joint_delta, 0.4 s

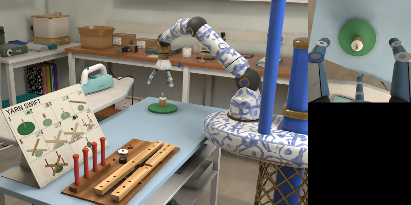R joints 1 46 -34 76 27 67 -130, 574 -199 926, -1 2 -100, -3 100 2, 142, tips 0 -82 146, 71 41 147, -71 41 147. Torso joints 504. Base. Camera -321 1633 1465, 44 -85 -30, -89 -46 2

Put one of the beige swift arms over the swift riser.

R358391450652479458665499t500500501i500500500m500500500
